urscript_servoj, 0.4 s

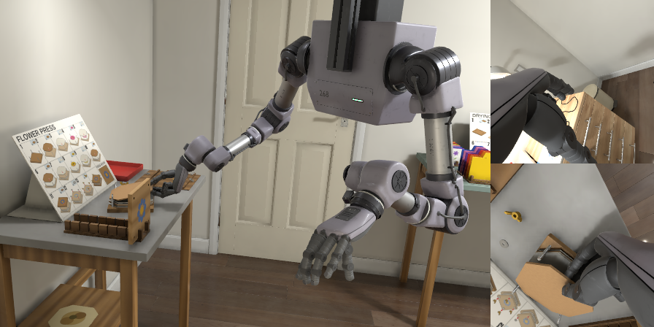R joints -31 41 104 1 -43 -126, 378 -557 72, 88 -42 -23, -23 4 -97, 6, tips 14 37 125, 21 58 125, 5 57 126, -12 43 56, -28 40 51. L joints -14 11 133 0 -69 0, 419 324 179, 23 18 -96, -97 9 -22, 96, tips 15 12 123, 26 -105 124, 5 -106 125, -16 -106 122, -40 -102 103. Torso joints 545. Base. Camera 1008 841 606, -57 -77 -28, -81 58 6
servoj([-0.5326, 0.7157, 1.8177, 0.0181, -0.7505, -2.2005]) # right
rq_move(240) # right
set_thumb([0.014, 0.037, 0.125]) # right
set_index([0.021, 0.058, 0.125]) # right
set_middle([0.005, 0.057, 0.126]) # right
set_ring([-0.012, 0.043, 0.056]) # right
set_little([-0.028, 0.040, 0.051]) # right
servoj([-0.2473, 0.1939, 2.3294, -0.0055, -1.2042, -0.0007]) # left
rq_move(0) # left
set_thumb([0.015, 0.012, 0.123]) # left
set_index([0.026, -0.105, 0.124]) # left
set_middle([0.005, -0.106, 0.125]) # left
set_ring([-0.016, -0.106, 0.122]) # left
set_little([-0.040, -0.102, 0.103]) # left
set_torso([0.545])
set_base([0.000, 0.000, 0.0000])

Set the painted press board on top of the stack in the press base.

rq_move(221) # right
set_thumb([0.015, 0.033, 0.125]) # right
set_index([0.022, 0.061, 0.125]) # right
set_middle([0.005, 0.061, 0.126]) # right
set_ring([-0.012, 0.041, 0.064]) # right
set_little([-0.027, 0.038, 0.059]) # right
set_base([0.000, 0.000, -0.0003])
